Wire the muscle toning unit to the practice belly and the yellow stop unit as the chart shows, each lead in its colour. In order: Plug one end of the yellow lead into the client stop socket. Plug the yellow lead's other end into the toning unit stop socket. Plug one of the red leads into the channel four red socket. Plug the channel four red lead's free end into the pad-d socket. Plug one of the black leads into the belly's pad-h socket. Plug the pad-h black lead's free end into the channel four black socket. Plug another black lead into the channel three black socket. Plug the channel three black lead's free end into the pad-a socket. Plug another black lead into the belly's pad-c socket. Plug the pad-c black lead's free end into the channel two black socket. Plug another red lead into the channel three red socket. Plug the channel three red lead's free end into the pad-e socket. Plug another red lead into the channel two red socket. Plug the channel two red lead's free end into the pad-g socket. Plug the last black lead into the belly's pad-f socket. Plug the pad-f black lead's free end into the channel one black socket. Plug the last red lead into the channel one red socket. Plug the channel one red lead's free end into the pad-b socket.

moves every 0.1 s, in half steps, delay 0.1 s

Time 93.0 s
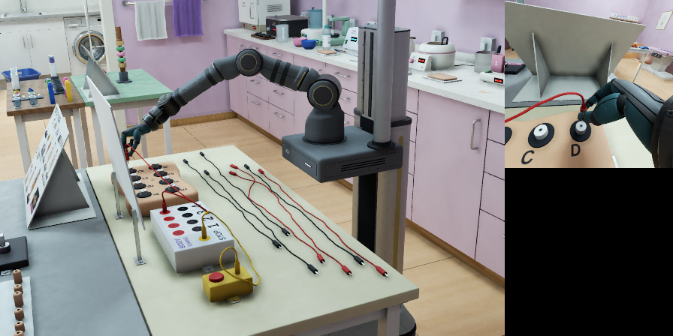C519 R394644702486578439401492513001t512530605i513550606m505537553e498578727

Ri501493498
hold
hold
hold
hold
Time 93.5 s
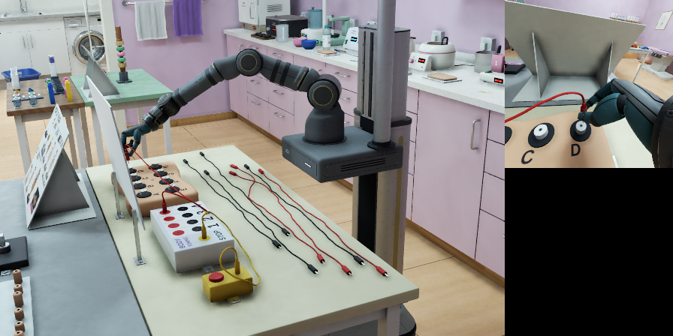C519 R394644702486578439401492513001t512530605i513551606m506537555e498578727

hold
hold
hold
hold
hold
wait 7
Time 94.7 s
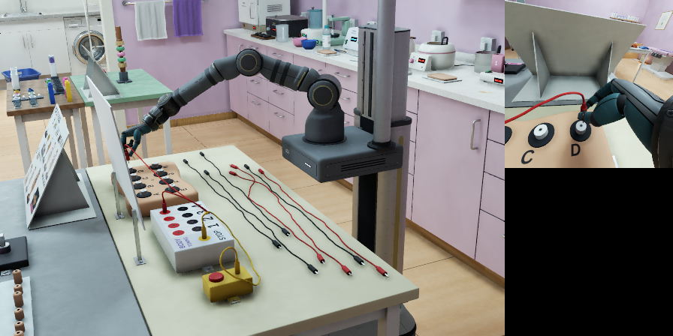C519 R394644702486578439401492513001t513531605i513551606m506537555e498578727

hold
hold
hold
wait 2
R504508500492500504500
R506514500486500507500
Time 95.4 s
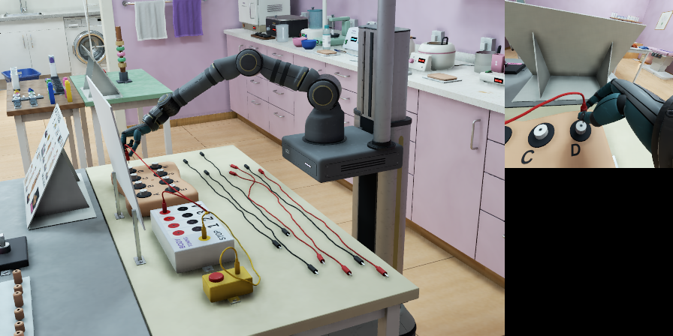C519 R394644702485577438401492513001t513531605i513551606m506537555e498578728

R506516502486502507500
R502514500
R500512498496500502500
R498510498
R498510500
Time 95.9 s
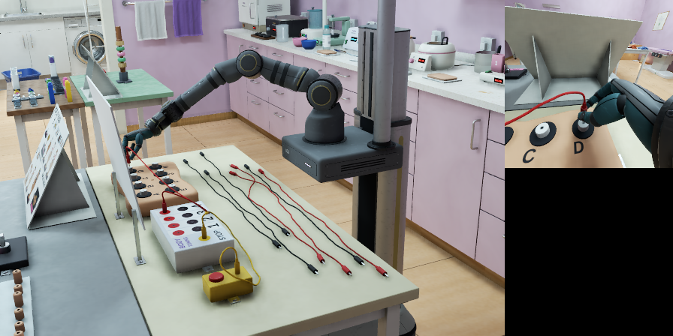C519 R395647702483573433402490514001t513531605i513551606m506537555e498581732

R500510500
hold
Rt501508498i501492498
Rt501509497i502490497
R500502500t501510497i502489497m500500499
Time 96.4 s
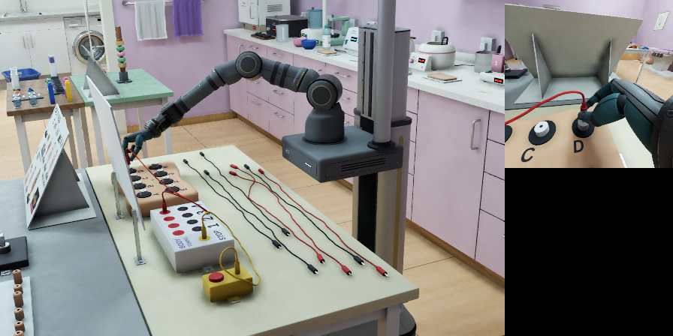C519 R395648702483572433402490514000t513531605i513551606m506537555e498582732

Rt501512497i502488496
Rt501513496i502487495
Rt501514495i502486495m500500499
hold
hold
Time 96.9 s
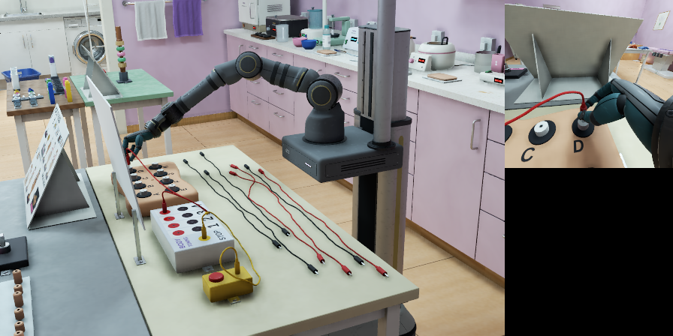C519 R395648702483572433402490514000t513531605i514550606m506537553e498582732

R500506500t502521491i503479491
R500510500t503528487i505472486
R500512500t503528486i505471485
R500512500
R500512500
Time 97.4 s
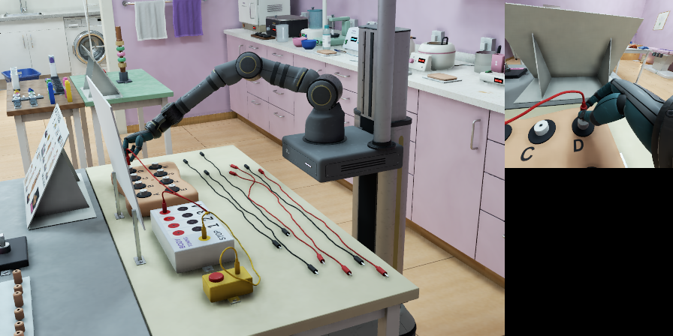C519 R395649702483572433402490514000t513532605i513550606m506537553e497582733

R500508500
R500508500
R500510500
R500514500
R500518500
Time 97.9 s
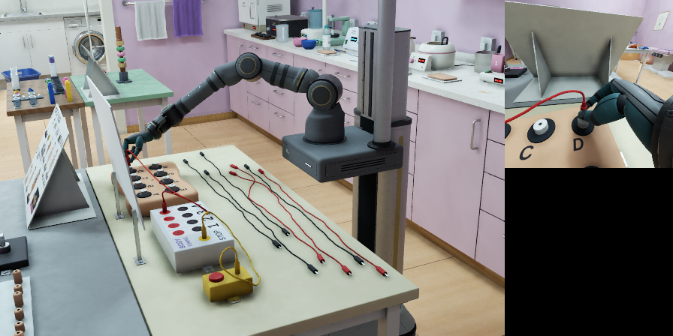C519 R395650702482572433402489514000t514532604i513550606m506537553e497583733

R502522498
R502524498
R502526498
R500524498
hold
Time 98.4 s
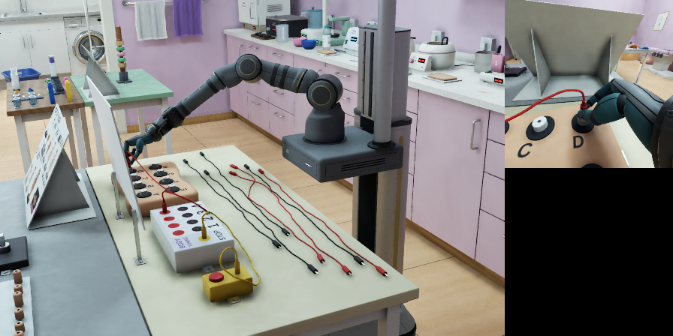C519 R395652702482572433402489514000t515533604i513550606m506537553e497584733

R500516498
R500510498t499527487
R500504498
R500502498
hold
hold
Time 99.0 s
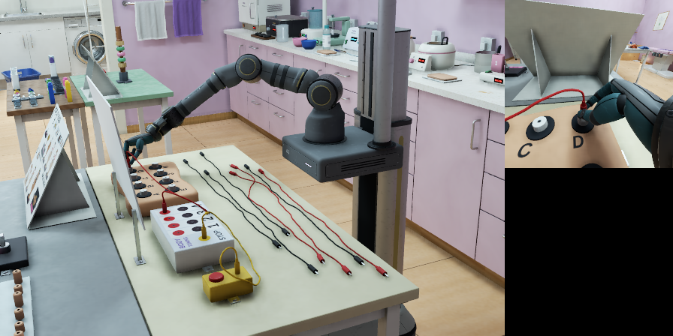C519 R395651702482572433402489514000t514532605i513550606m506537553e497584733

hold
R500502500500500500500t500514494i503484494
R500500500t501500500i500499500
Rt500499500i500501500
R500496500t500499500i500501500
R502484506t500498500i500501500
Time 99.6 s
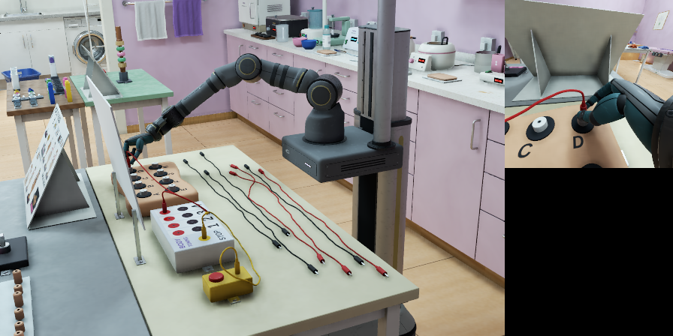C519 R395651702482572433402490515002t515530605i513552606m506537553e497584733

R507466516502500500500t500498500i500502500
R519440537520498501500t499493500i499505499m500500502
R536424555544496500500i499504499m500499506
R552430568570490498500t499496499i500501499
R567448574590488499500t499499500i500499500m500500503
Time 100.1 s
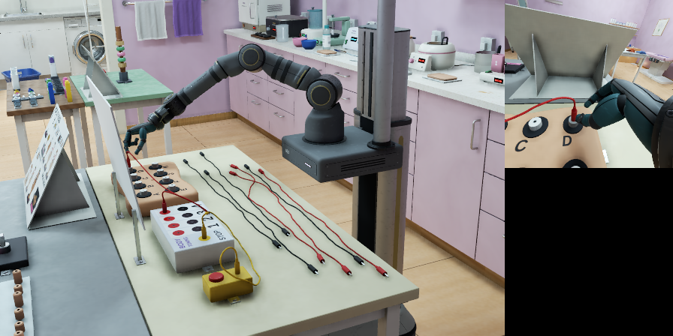C519 R400641710483583447401487510010t514524605i512557605m506536558e502570731

R581472581600486500500t499500500m499500502
R595490585606486500500
R609510592606482500500m500500502
R617528596604478502500m500500502
R615548594602470500500
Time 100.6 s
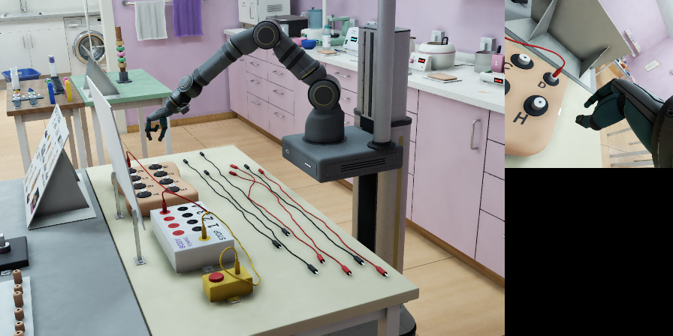C519 R418640730484598513402485489010t513524605i513556606m505536560e515552722

R607564586598464499500m500500502
R591582573586462499500
R572592563568464500500
R544586546542474499500
R521570531
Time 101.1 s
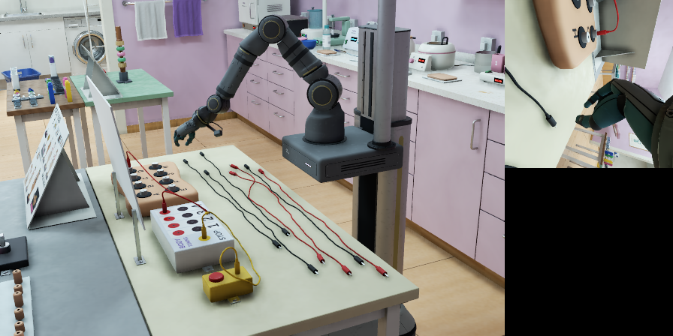C519 R436655747473576559408499460009t513524605i513555606m505536562e516553728

R505542516
R500520506502500500500
hold
R500500500
hold
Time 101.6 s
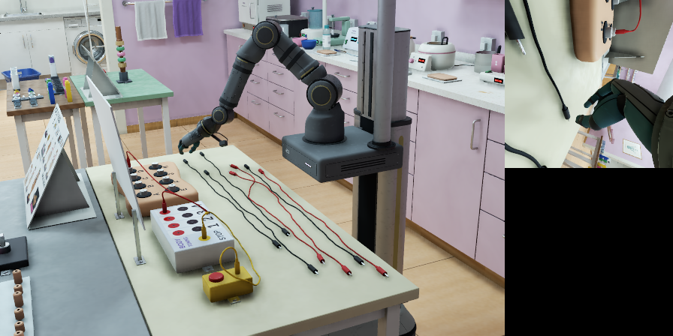C519 R436660749472574561409500459009t513524605i513555606m505536562e513556729

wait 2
R498500504504500502500e500504506
R496504508508500504500
R494518514518500509500
R491532516526500511500
R494548514528500511500
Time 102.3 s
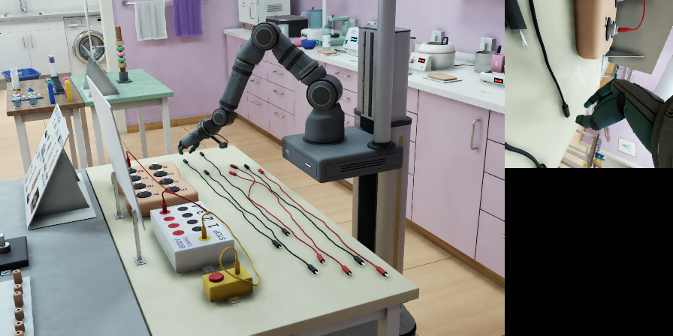C519 R436662751470568566409500459009t513524605i513555606m505536562e510559730

R496554510522500509500
R498548506
R500536504
hold
hold
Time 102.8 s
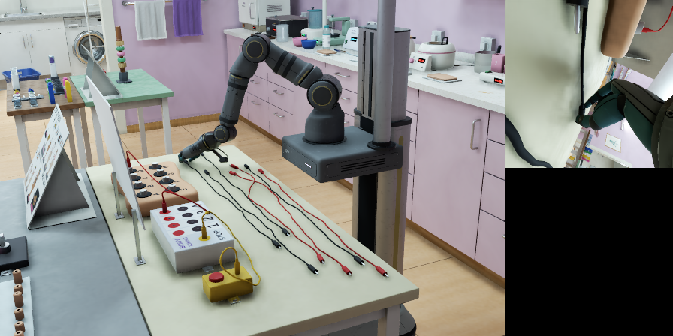C519 R435670753467561572409500459009t512524605i513555606m505536562e504567729

R500502498
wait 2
Rt501506500i501494500
hold
R500502500t501506500i501493500
Rt501506500i501492500
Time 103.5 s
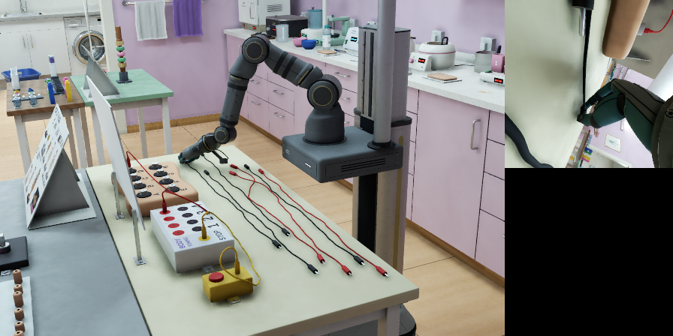C519 R435670753467560573409500459003t512528605i513553606m505536562e504567729

Rt500506500i501491499
Rt500502499i501494498
Rt501506497i502490496m500500499
Rt502511496i503485495m500500497
Rt502513495i503484494
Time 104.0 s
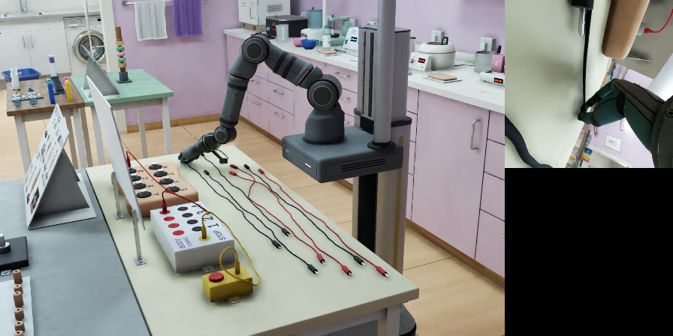C519 R435670753467560572409500459000t513530604i513550606m505536561e504567729

Rm500500497
Rm500500497
hold
R502494500m500500497
R500476500
R496444494494502498500
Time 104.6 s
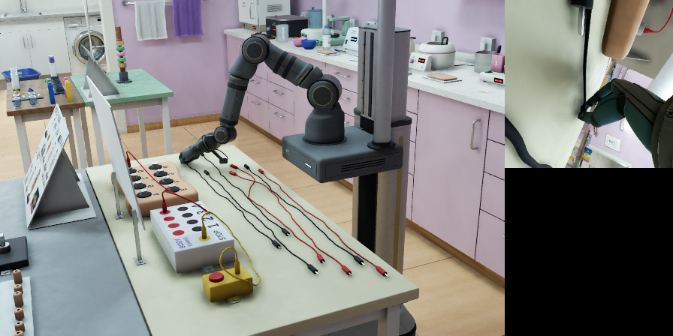C519 R435670753467561572409500459000t513531604i514550606m506536556e504567729

R489402486482506497500t501509497i501489496m500500498
R481376475466512495500t501505499i501492498m500501498
R475370469448516492500t501507498m500501499
R469376461436518492500t501509497i501490497
R466386455428518491500t501511497
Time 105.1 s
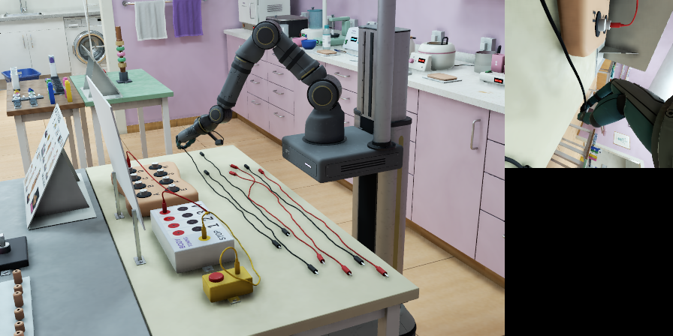C519 R432650748474575561406495465001t513529605i514549606m506537554e518551726

R462394443422518491500i501488496m500500499
R456400430418516489500t501513496i502487495
R451410418412510487500t502514495i503486495
R447422410411504483500e482512507
R447442410407498479500i502486495e461530523
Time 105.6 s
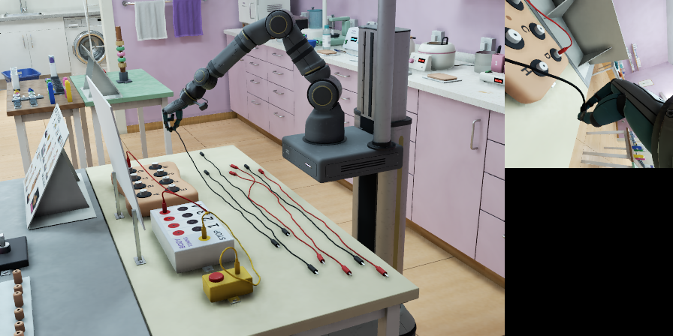C519 R424630734485598513403488481000t513530605i514549606m506537553e522548724

R449462414405494475500t501513496m500501499e441550532
R455484424405490471500
R460504433409486467500
R472530447425486469500
R481558463451490480500
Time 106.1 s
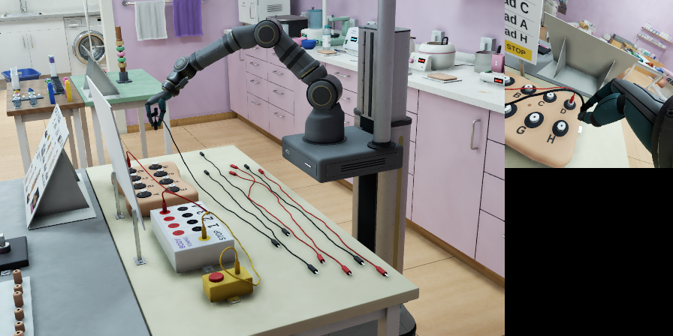C519 R416624715506587451402496482001t512530605i513549606m506538552e509561731

R491580480
R496592490490498498500t502511496i502488496
R500588498t502508497i502492497
R500574500t502507498i501493498m500499501
R500548500m500499502
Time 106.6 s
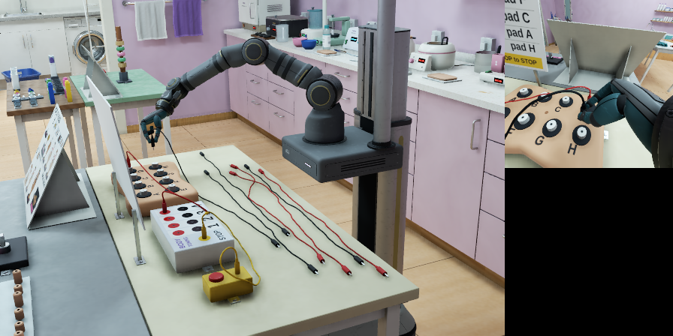C519 R414639711514577438402500478001t513530605i514549606m506538552e502573735

R500526500t501507498
R500510500m500500502
hold
hold
hold
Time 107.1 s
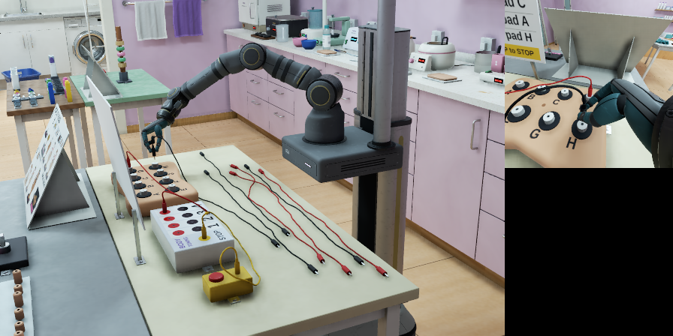C519 R414644711513577438402500479001t513530605i513550606m506537555e502574736

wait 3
R502506500502500504500
R502512500502500508500
R502514500
R500514500500500506500
R500512500
R500512500
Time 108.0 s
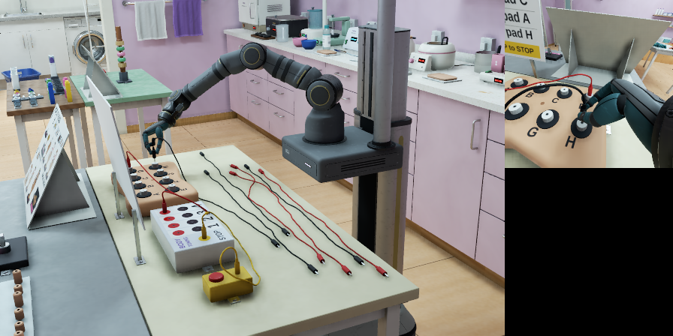C519 R414646711510578439402496478001t513530605i513550606m506537555e502575737

R500510500
R500510500
hold
hold
Rt500508498i502491497
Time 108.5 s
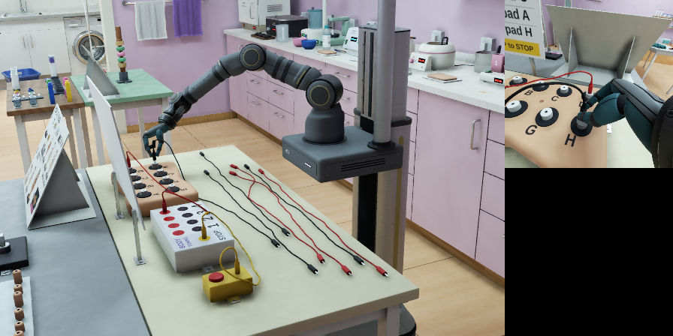C519 R414648711510578438402496478001t514530605i513550606m506537555e502576737

Rt500509497i502489496m500500499
Rt500511496i502488496
Rt500512496m500500498
Rt500514495i502487495
Ri502486495
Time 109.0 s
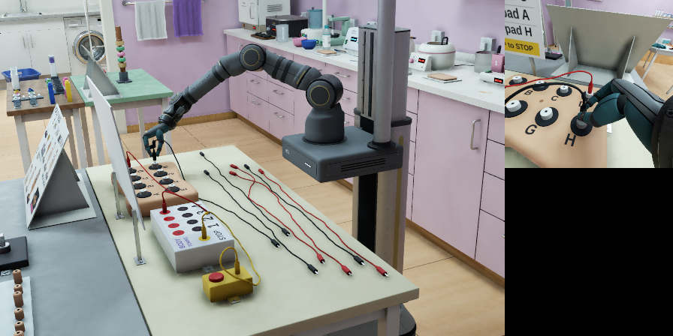C519 R414648711510578438402496479001t513530604i514549606m506537554e502576737

hold
Rt501513496
hold
hold
R500506498t502520492i504479491
R500510498t503528487i505472486
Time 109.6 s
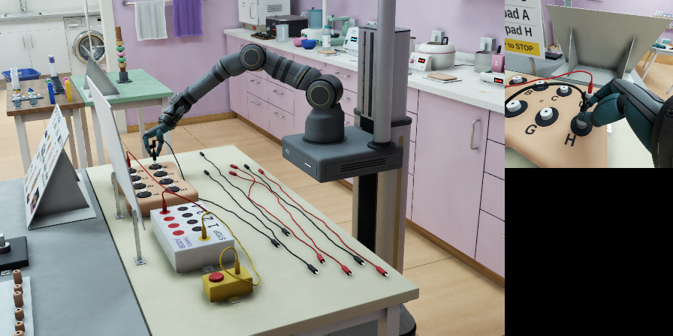C519 R414648711510578438402496479000t513530605i513549606m506537553e502576737

R500512498t503528486i506472485
R500512498
R500512498
hold
hold
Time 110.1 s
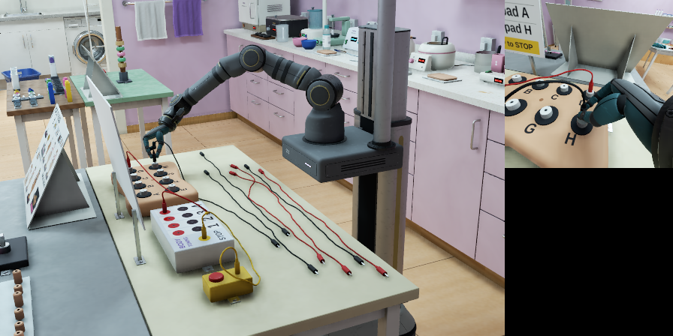C519 R414650710510578438402495479000t514531604i513549606m506537553e501577737

R500510500
R502514500
R502518500
R502522498
R502524498
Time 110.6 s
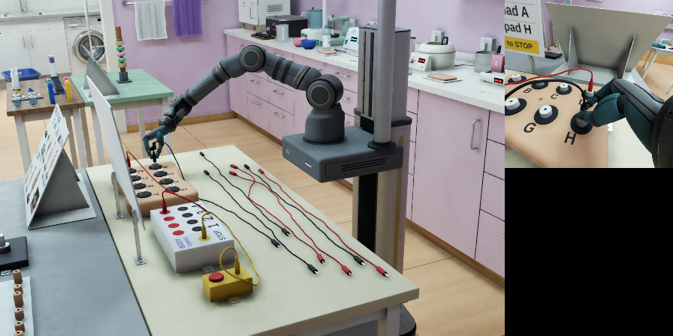C519 R414650711510578438402495479000t515531604i513549606m506537553e501577738

R502526498
R502520498
hold
R502516498
R502510498
R500504498
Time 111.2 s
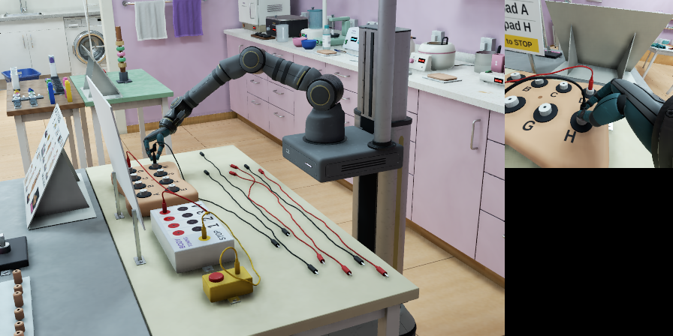C519 R414652711509578438402495479000t515532604i513549606m506537553e501578738

R500502498
hold
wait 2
R500502500t501514495i503484494
R500498500t501500500i500499500
Rt500499500i500501500
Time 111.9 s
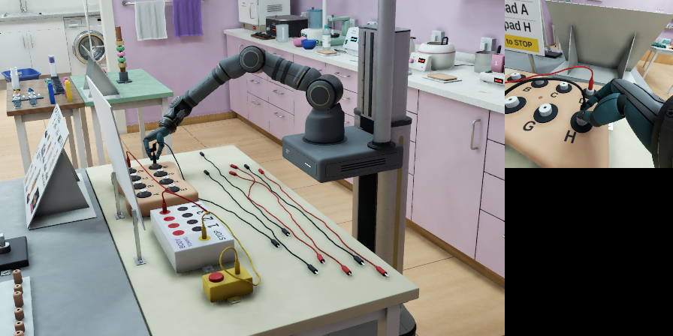C519 R414651711510578438402495479000t515531604i514550606m506537553e501577738

R502496500t500499500i499501500
R502482502t500499499i500501499
R504464500504500500500t500498499i500502499
R517438475516498495500t499494500i500505499m500500502
R536424441534496489500i499504499m500499506
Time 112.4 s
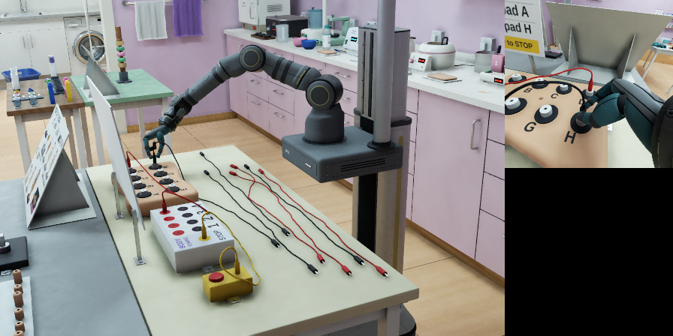C519 R415648711510579439402496479004t515528604i513553606m506537553e503573737

R560428402551492482500t498496501i499502500m500500505
R576444377561492478500m500500502
R589464361557494480500i500499500m500500502
R597476355549498484500
R605488352536502493500
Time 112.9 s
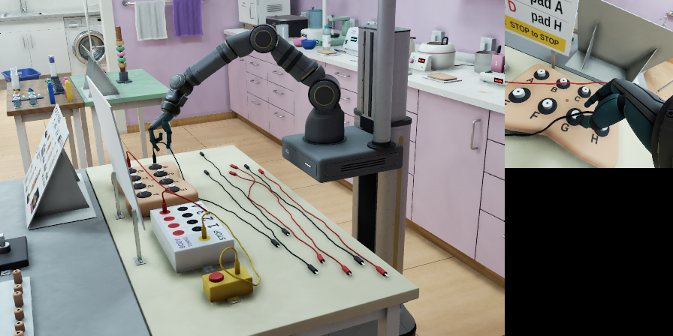C519 R429637691522593470404516476011t513523605i512556605m506537559e514553714

R611496352526506503500i500499500m499500502
R615504352514508512500
R617508356503510520500m500500502
R619512360491508524500m500500502
R619516364479508525500
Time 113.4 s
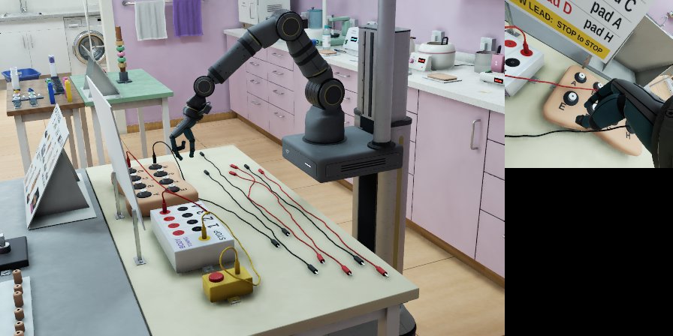C519 R451637661516597482402513484010t513523605i513555605m505536561e532544699

R619522364467504525500
R619528366459500521500
R619534368453494514500
R617538370450490506500
R615544370446484494500
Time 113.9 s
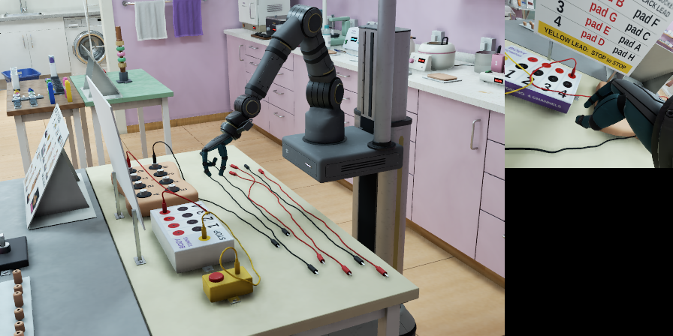C519 R473641636501592462401495485010t513523605i513555605m505536562e540543693

R611550368443476484500
R607560370439468474500
R601568373435464468500
R590578385439468468500
R578584399449474472500
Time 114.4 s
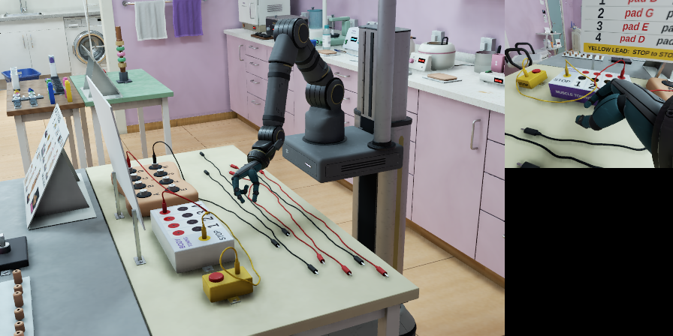C519 R499653606522566428405498468010t513523605i513555605m505536562e523558682

R555576426467482483500
R532560453
R513536478
hold
hold
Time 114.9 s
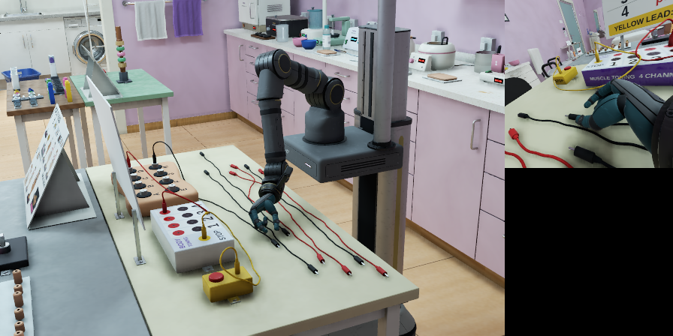C519 R509665593536549421409500459010t513523605i513555605m505536562e515574674

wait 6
R498498500
hold
hold
hold
R500498496498500500500t500503500i500497500
R500500490496500498500t500506499i501495499
R503504480492502496500t500502500i500498500e502518486
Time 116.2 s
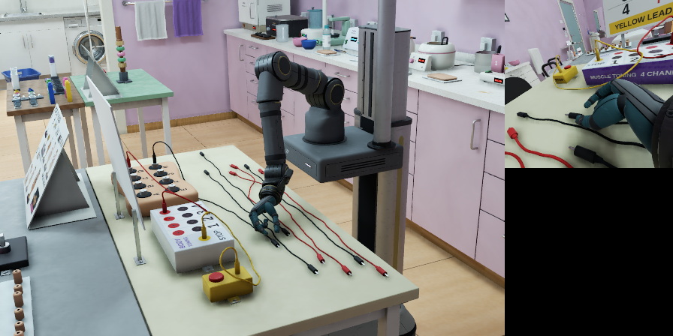C519 R509666592536549420409500459008t513525605i513554605m505536562e515574674

R505510472490502496500
R507520470488502496500
R507528474486500496500
R505528484490500496500
R502522492
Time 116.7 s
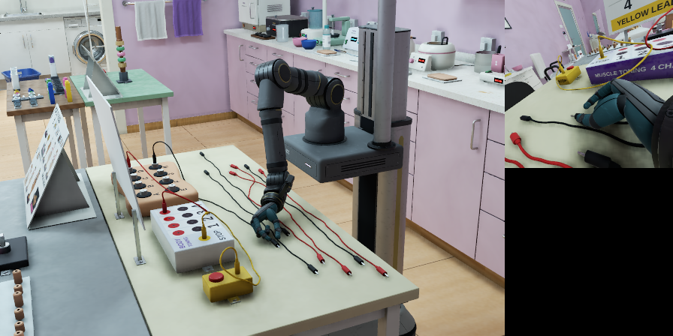C519 R510669587536542417408500460006t513526605i513553605m505536562e514582670

hold
hold
hold
Rt499503500i500497500
Rt499505500i501495500
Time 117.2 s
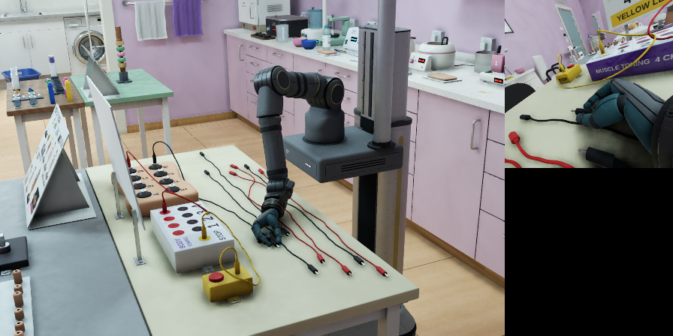C519 R510671586537540416408500460006t514526605i513553605m505536562e514584670

Rt499506500i501494500
Rt499506500i501494500
Rt499506498i500494498
R498502502t500512496i502488496m500500498
Rt501517494i503483494m500500497
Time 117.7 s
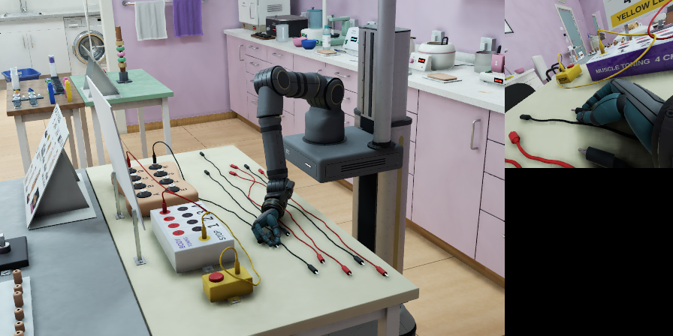C519 R510671586537540416408500460001t514529605i513549606m505536562e514584670

hold
R498498502m500500497
R498482502
R494460504
R482422511508498506500t500513496i500488496m500500497
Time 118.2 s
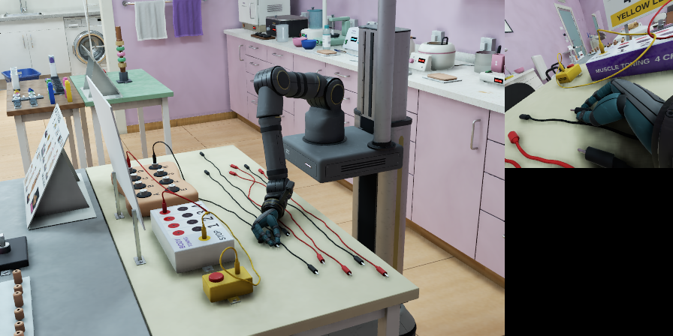C519 R510670586537540416408500460000t514530605i515548606m505537558e514582671

R467392521518496513500t500509497i499491497
R453376530531490523500
R443374540543488532500t501511497i501489496m500501498
R434384546553488538500t501512497i502488496
R428394549557490540500t501514496i502487496m500501498
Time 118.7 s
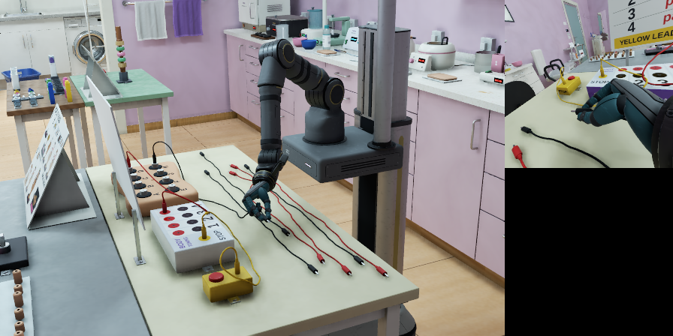C519 R502649591534559427411496455001t512529605i513549606m505537555e523558682

R420404551561490542500t501515495i502486495
R410412555563492542500t502516494i503484494
R398418556566494544500m500500499
R390426560568498544500
R386438556572502545500
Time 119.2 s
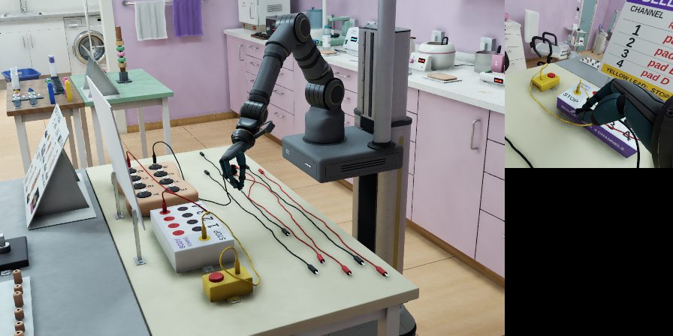C519 R486633601517589457416491447001t512530605i514549606m505538553e532547690

R384452552577506543500
R386470542583508543500e488534444
R391484532587508543500
R401502519583508539500
R416520507573506533500
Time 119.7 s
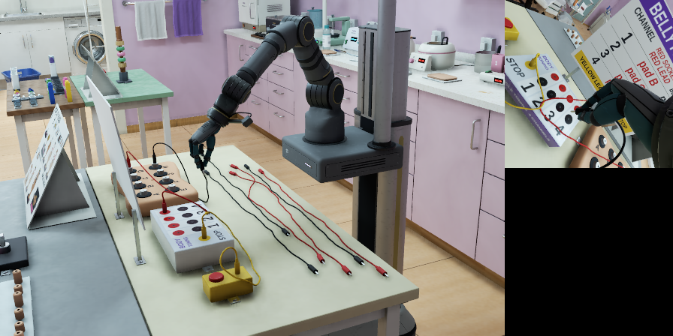C519 R460624614484597516417495445001t512530605i514549606m505538553e531553680

R440546500549504522500
R462570497528502513500
R482592497
R492600498
R498590500t503512497i501488496
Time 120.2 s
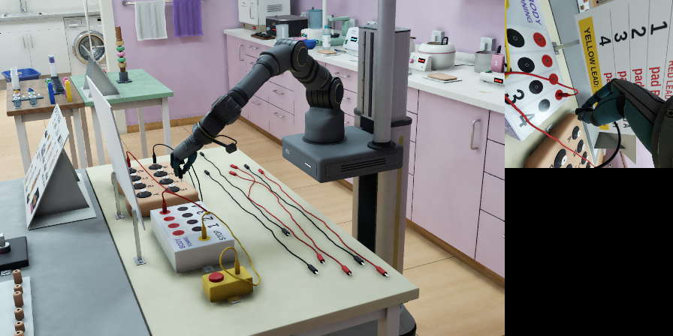C519 R449633615474587543415500447001t512530605i514549606m505538553e527565670

R500568500t502509498i500491497
R500538500m500499501
R500518502t502510497m500499502
hold
R500500502
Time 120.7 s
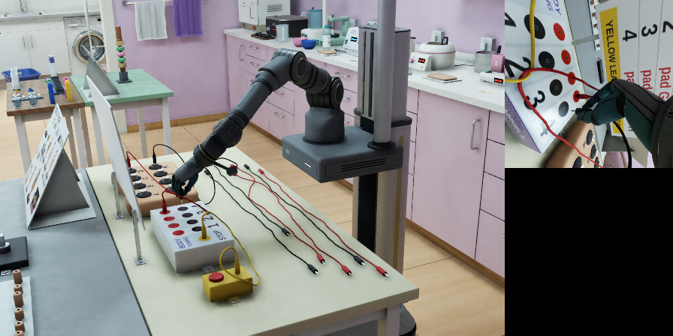C519 R449646614473586543415500447001t513529606i513549606m505537554e526571667

hold
hold
hold
R504506500500500508500
R508514498497500516500
